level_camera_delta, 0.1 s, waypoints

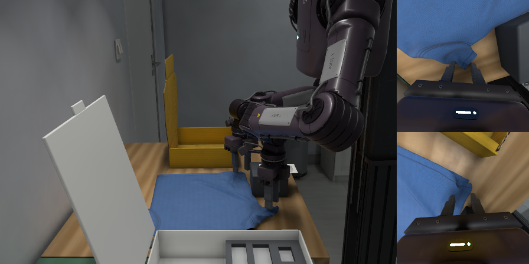R 133 515 1237, 0 100 -1, 88 1 48, 37. L 193 515 985, 0 100 0, 53 0 85, 38. Base. Camera 554, -1 29 96, 100 3 0

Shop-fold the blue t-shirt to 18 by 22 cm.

R499502500500531500500 L497502504500532500500 B500501500
